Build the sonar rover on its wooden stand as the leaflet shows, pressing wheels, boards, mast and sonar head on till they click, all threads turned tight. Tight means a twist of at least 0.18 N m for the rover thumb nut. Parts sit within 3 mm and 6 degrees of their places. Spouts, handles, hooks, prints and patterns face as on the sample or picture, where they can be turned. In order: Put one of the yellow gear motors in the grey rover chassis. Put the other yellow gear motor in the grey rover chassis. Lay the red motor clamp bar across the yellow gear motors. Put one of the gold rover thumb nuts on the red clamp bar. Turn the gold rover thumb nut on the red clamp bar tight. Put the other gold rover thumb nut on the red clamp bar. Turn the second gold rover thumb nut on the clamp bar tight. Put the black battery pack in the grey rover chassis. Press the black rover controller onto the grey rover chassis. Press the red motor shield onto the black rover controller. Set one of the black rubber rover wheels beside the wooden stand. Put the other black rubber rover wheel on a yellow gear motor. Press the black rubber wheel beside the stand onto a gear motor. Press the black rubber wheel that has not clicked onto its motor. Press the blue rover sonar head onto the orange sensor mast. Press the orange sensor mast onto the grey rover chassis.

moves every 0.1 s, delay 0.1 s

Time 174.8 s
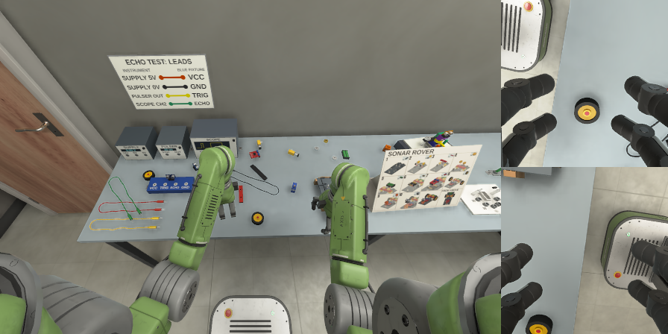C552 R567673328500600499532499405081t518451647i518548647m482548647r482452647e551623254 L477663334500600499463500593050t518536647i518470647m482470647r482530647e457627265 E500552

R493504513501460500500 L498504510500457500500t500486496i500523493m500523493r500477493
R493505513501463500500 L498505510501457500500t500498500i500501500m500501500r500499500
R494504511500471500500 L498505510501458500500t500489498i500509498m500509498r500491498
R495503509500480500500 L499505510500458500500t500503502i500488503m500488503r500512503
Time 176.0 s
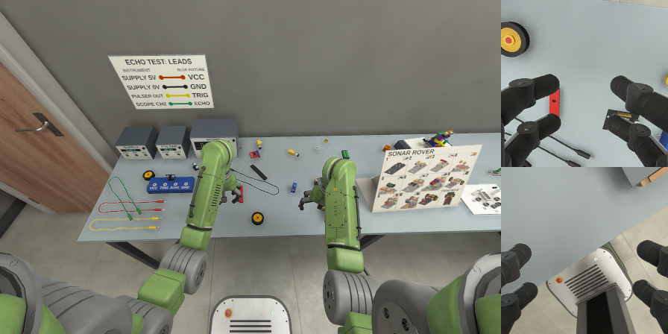C552 R563676336500600500585500447083t518451647i518550647m482550647r482450647e551621259 L476669346500600500401500489040t518528647i518472646m482472646r482528646e458634276 E500552

hold
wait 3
R499499499 L499499499
R499499498
L499499498
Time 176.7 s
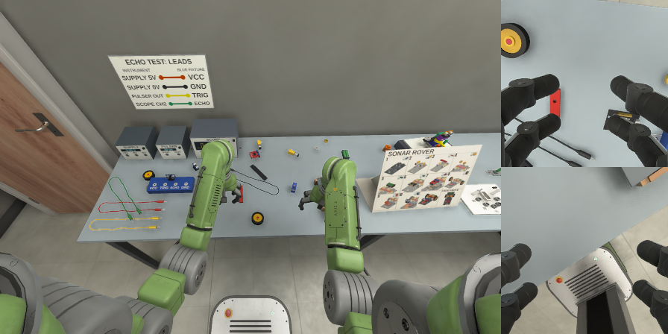C552 R563676336500600500585500447083t518451647i518550647m482550647r482450647e551621259 L476668346500600500401500489040t518528647i518472646m482472646r482528646e458634276 E500552

hold
hold
hold
B502499500
B507496500
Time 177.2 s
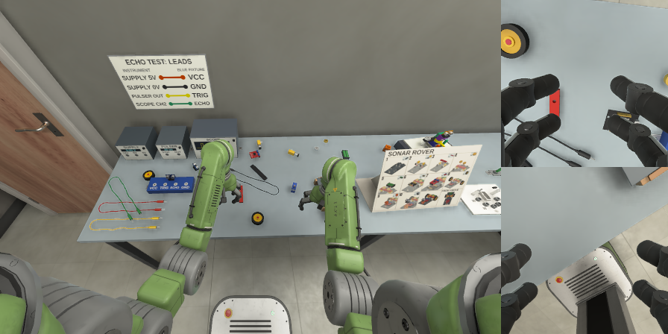C552 R563676335500600500585500447083t518451647i518550647m482550647r482450647e551621259 L476668346500600500401500489040t518528647i518472646m482472646r482528646e458634276 E500552

B515491501
B524486501
B532482501
B538478501
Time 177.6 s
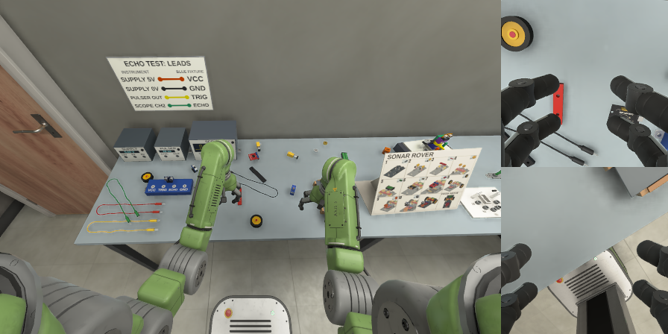C551 R564675336500600501585500447083t518451647i518550647m482550647r482450647e553621262 L476668347500600501401500489040t518528647i518472646m482472646r482528646e460634278 E500552

B544474502
B549472502
B554470502
B557468502
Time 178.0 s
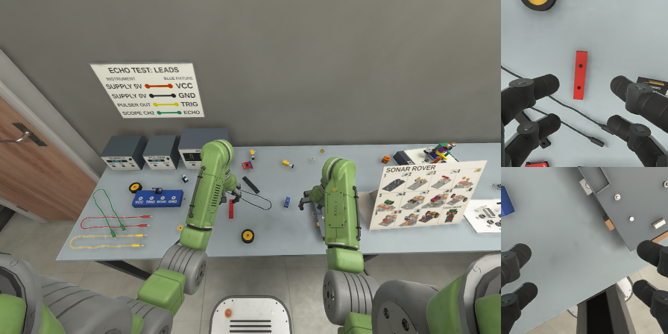C552 R563676336500600500585500447083t518451647i518550647m482550647r482450647e553621263 L476668346500600500401500489040t518528647i518472646m482472646r482528646e460634279 E500552

B558466503
B558466503
B557467502
B556468502
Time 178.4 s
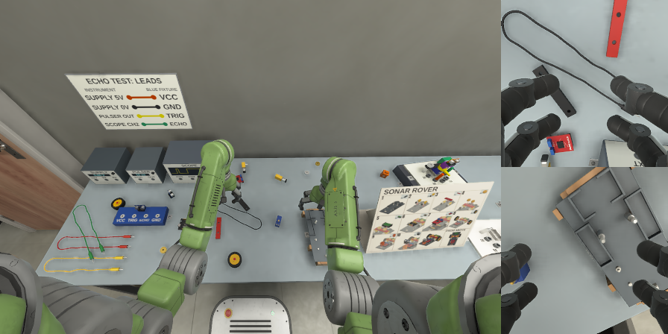C552 R563676335500600500585500447083t518451647i518550647m482550647r482450647e553621262 L476669345500600500401500489040t518528647i518472646m482472646r482528646e460634278 E500552

B553470502
B548473502
B542476501
B536479501
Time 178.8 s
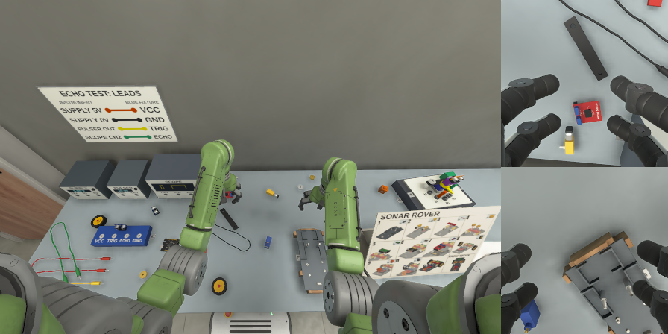C552 R563676335500600500585500447083t518451647i518550647m482550647r482450647e552621260 L475669345500600500401500489040t518528647i518472646m482472646r482528646e459634276 E500552

B529483501
B521488501
B513492501
hold
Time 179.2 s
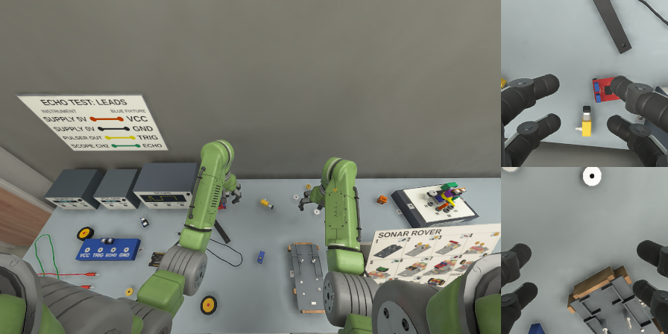C552 R563676334500600500585500447083t518451647i518550647m482550647r482450647e551621258 L475668345500600500401500489040t518528647i518472646m482472646r482528646e458634274 E500552

hold
hold
hold
hold
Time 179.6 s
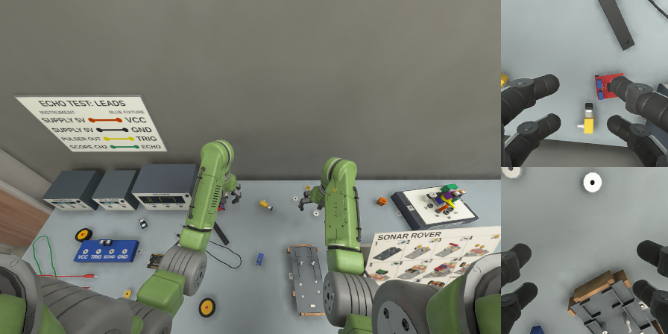C552 R563676335500600500585500447083t518451647i518550647m482550647r482450647e552621259 L476668345500600500401500489040t518528647i518472646m482472646r482528646e459634276 E500552

hold
hold
hold
hold
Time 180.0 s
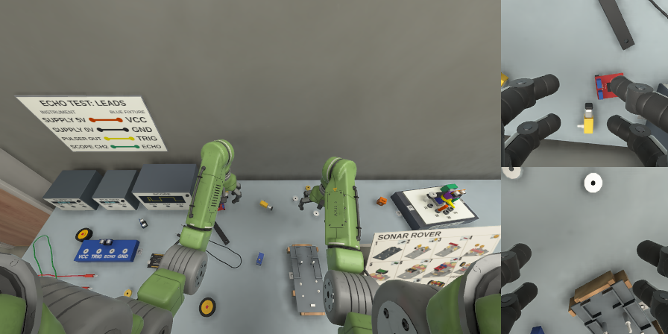C552 R563676335500600500585500447083t518451647i518550647m482550647r482450647e551621259 L476669345500600500401500489040t518528647i518472646m482472646r482528646e458634275 E500552

hold
R499502499 L499502498
R500509500e500509502 L500509499e500509501
R500518500e500517501 L500518500e500517501
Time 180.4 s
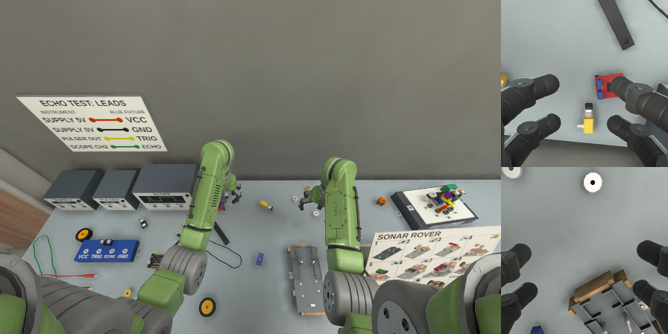C552 R563676335500600500585500447083t518451647i518550647m482550647r482450647e552621259 L476669346500600500401500489040t518528647i518472646m482472646r482528646e458634276 E500552

R500523499e500522500 L500524500e500523501
R499524499e500523500 L499524500e500524501
R499520499e500523501 L499520499e500522501
R499513499e500518501 L499513498e500516501
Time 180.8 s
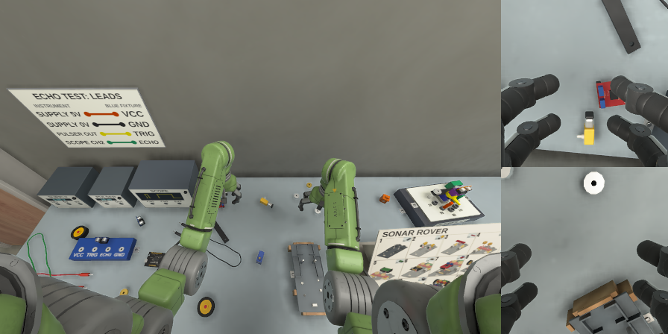C552 R563677335500600500585500447083t518451647i518550647m482550647r482450647e551623259 L476670346500600500401500489040t518528647i518472646m482472646r482528646e458635275 E500552

L500505498
L500500499
hold
hold
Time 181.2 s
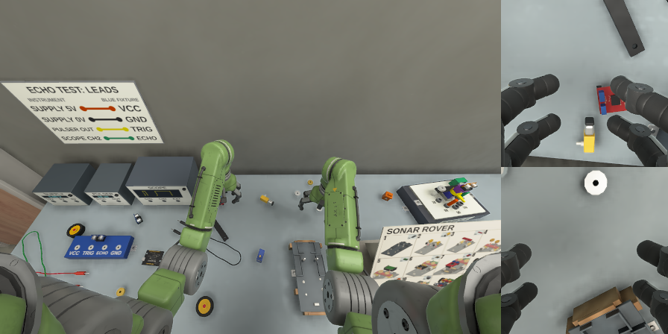C552 R563676335500600500585500447083t518451647i518550647m482550647r482450647e551622259 L476669346500600500401500489040t518528647i518472646m482472646r482528646e458634276 E500552

hold
R491500502 L498503508
R481501506 L496508518
R469503512 L494514531
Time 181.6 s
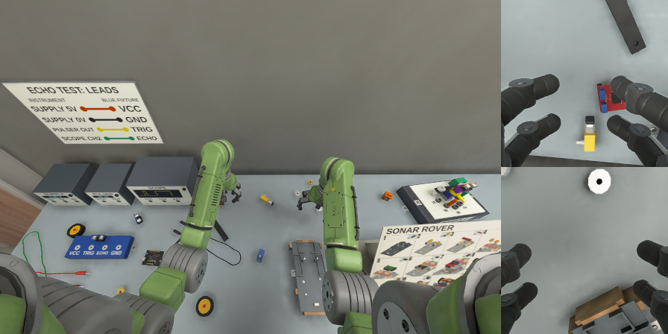C552 R560677337500600500585500447083t518451647i518550647m482550647r482450647e551622261 L475670349500600500401500490040t518528647i518472646m482472646r482528646e458635279 E500552

R460504516 L493519540
R453504518 L492520545
R452504518 L493519543
R452504517 L494514533
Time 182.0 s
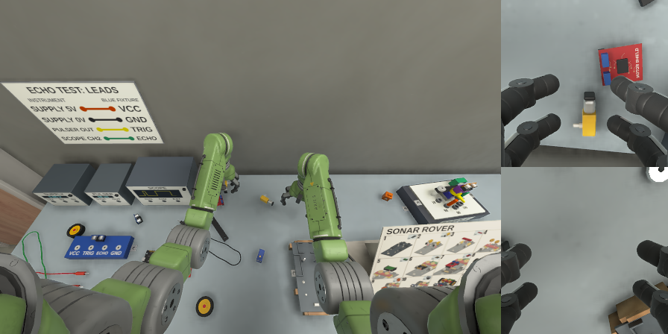C552 R542679344500600500585500447083t518451647i518550647m482550647r482450647e547623267 L472679366500600499401500490040t518528647i518472646m482472646r482528646e459631292 E500552

R452504516 L496509522
R454503516 L498504510
R457503515 L499500503
R466502512
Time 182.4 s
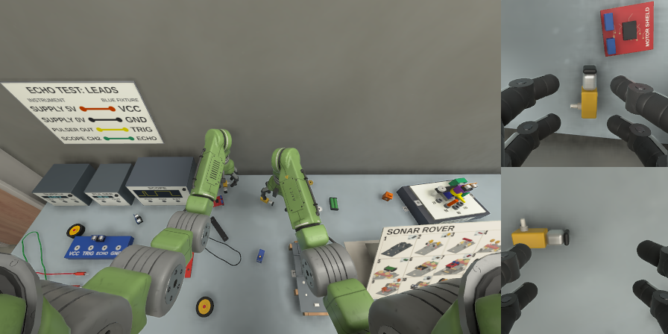C552 R523681351500600500585499447083t518451647i518550647m482550647r482450647e541622276 L472681372500600500401500489040t518528647i518472646m482472646r482528646e459628297 E500552

R477502508
R489501504
R496500500
hold
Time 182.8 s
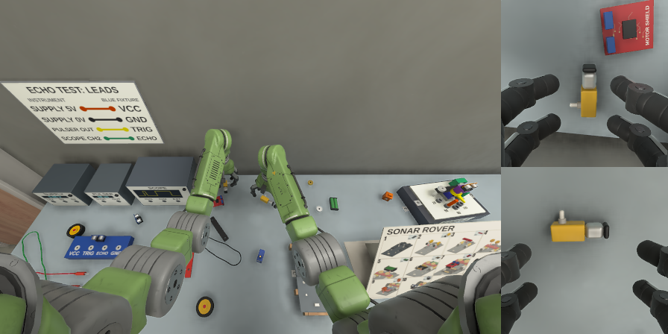C552 R517681353500600500585500447083t518451647i518550647m482550647r482450647e539622279 L472681372500600500401500489040t518528647i518472646m482472646r482528646e459628296 E500552

hold
hold
hold
R499506501
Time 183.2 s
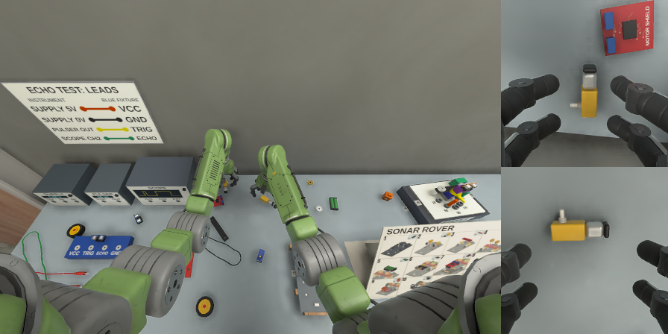C552 R517681353500600500585500447083t518451647i518550647m482550647r482450647e539622279 L471681372500600500401500489040t518528647i518472646m482472646r482528646e459628296 E500552

R499513502
R499519501
R499521500
R499522499
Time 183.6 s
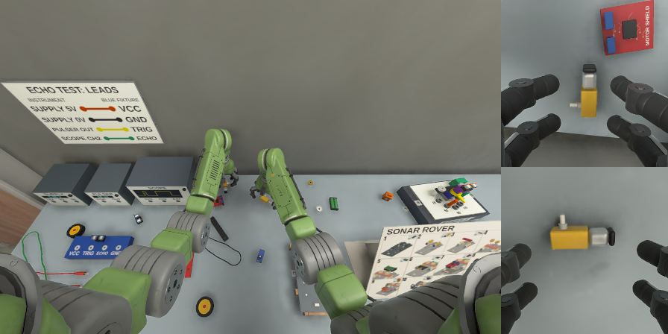C552 R516688354500600500585500447083t518451647i518550647m482550647r482450647e538624280 L471681372500600500401500489040t518528647i518472646m482472646r482528646e459628296 E500552

R500519499
R500514500
R500509499
R500505499
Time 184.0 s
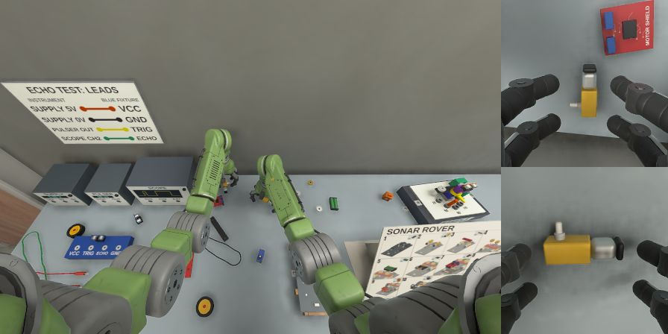C552 R516695354500600500585500447083t518451647i518550647m482550647r482450647e538626280 L471681372500600500401500489040t518528647i518472646m482472646r482528646e459628296 E500552

hold
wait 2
Rt500510500i500487500
hold
Ri500487500
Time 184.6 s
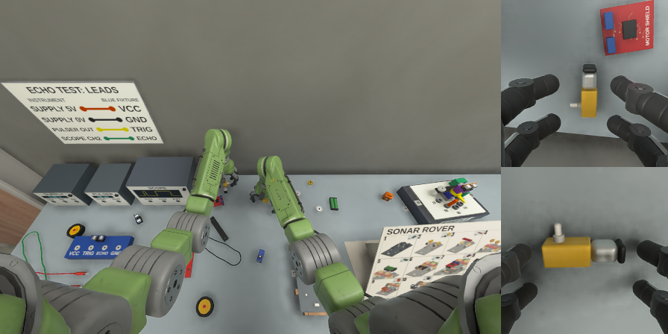C552 R516695354500600500585500447072t518456647i518544647m482550647r482450647e538626280 L471681372500600500401500489040t518528647i518472646m482472646r482528646e459628296 E500552

Ri500489500
Ri500489499
Rt500504499i500487498
Rt500507499i500487498
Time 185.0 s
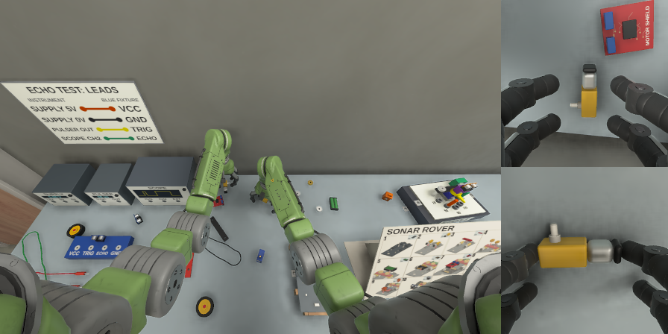C552 R516695354500600500585500447061t518458647i518535647m482550647r482450647e538626280 L471681372500600500401500489040t518528647i518472646m482472646r482528646e459628296 E500552

Rt500510499i500487498
Rt500513499
Rt500515498
Rt500516498
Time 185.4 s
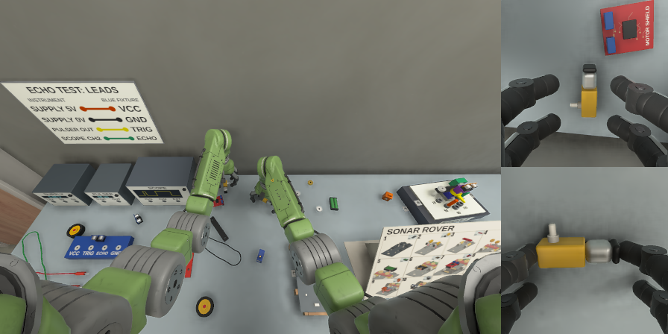C552 R516695354500600500585500447059t518459647i518534647m482550647r482450647e538626280 L471681372500600500401500489040t518528647i518472646m482472646r482528646e459628296 E500552

hold
R500498499
R500493499 L498499500
R500485499 L497500501
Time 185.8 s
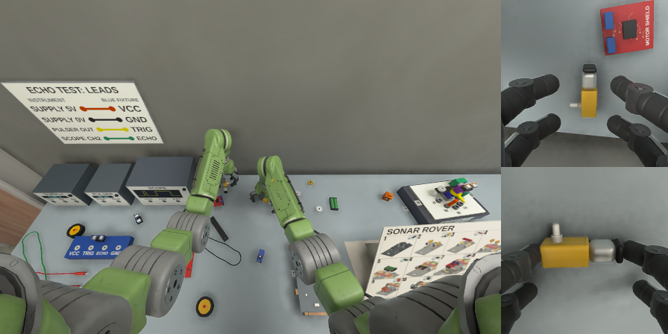C552 R516695354500600500585500447059t518462647i518536648m482550647r482450647e538626280 L471681373500600500401500489040t518528647i518472646m482472646r482528646e459628296 E500552

R500478499 L497499501
R500474499 L499499500
R500476499499500499500
R500481499
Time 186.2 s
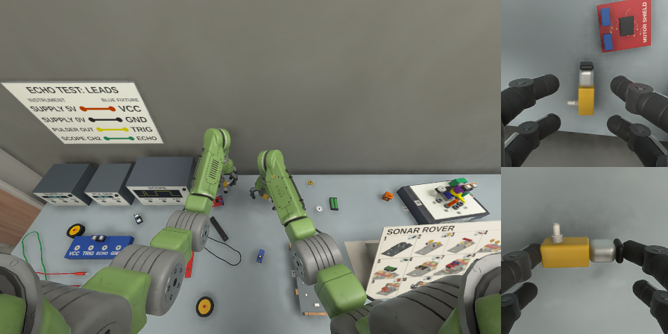C552 R516685354500600500585500447059t518462647i518536648m482550647r482450647e538623280 L471681373500600500401500489040t518528647i518472646m482472646r482528646e459628297 E500552

R500489499
hold
hold
hold
L499506499
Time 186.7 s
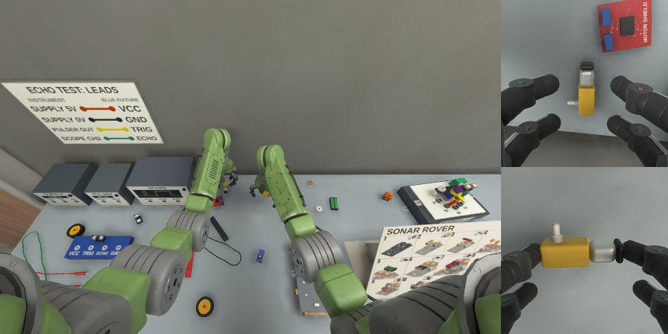C552 R516683354501600499585499447059t518462647i518536648m482550647r482450647e538622280 L471681373500600500401500489040t518528647i518472646m482472646r482528646e459628297 E500552

L498513499500499500500
L498520499
L499523499
L500523499
